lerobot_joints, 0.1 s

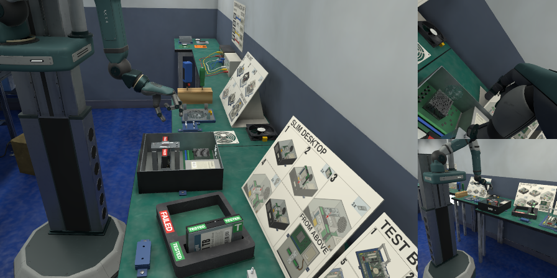R joints -83 53 123 -52 -12, 119 523 196, 17 31 -94, -4 95 30, 31, tips 15 15 125, 15 80 126, 6 43 74. Torso joints 857. Base. Camera 1165 654 661, -88 0 -47, -1 100 2
{"j1.pos": -82.7, "j2.pos": 52.9, "j3.pos": 123.2, "j4.pos": -51.5, "j5.pos": -12.0, "grip.pos": 33, "thumb_x.pos": 15.1, "thumb_y.pos": 15.4, "thumb_z.pos": 124.7, "index_x.pos": 14.9, "index_y.pos": 80.2, "index_z.pos": 125.6, "middle_x.pos": 6.1, "middle_y.pos": 43.4, "middle_z.pos": 74.2, "t1.pos": 856.8, "forward.pos": 0.0, "left.pos": 0.0, "turn_left.pos": 0.0}

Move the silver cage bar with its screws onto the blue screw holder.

{"j1.pos": -81.0, "j2.pos": 52.2, "j3.pos": 120.4, "j4.pos": -39.8, "j5.pos": -18.0, "grip.pos": 25, "thumb_x.pos": 16.1, "thumb_y.pos": 22.4, "thumb_z.pos": 123.7, "index_x.pos": 15.9, "index_y.pos": 72.2, "index_z.pos": 124.6, "middle_x.pos": 6.1, "middle_y.pos": 43.4, "middle_z.pos": 73.2, "t1.pos": 856.8, "forward.pos": 0.0, "left.pos": 0.0, "turn_left.pos": 0.0}
